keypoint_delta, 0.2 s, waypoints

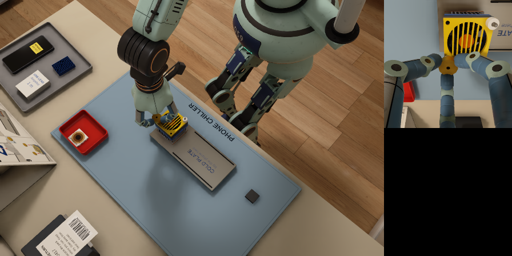R -94 774 430, 0 100 0, 28 0 -96, 18, tips 0 -17 146, 15 9 146, -15 7 146. Base. Camera 888, -1 89 46, 100 1 0

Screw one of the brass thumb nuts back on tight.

R501499500515500487484500513t500513494i483491491m516492491 B500500500
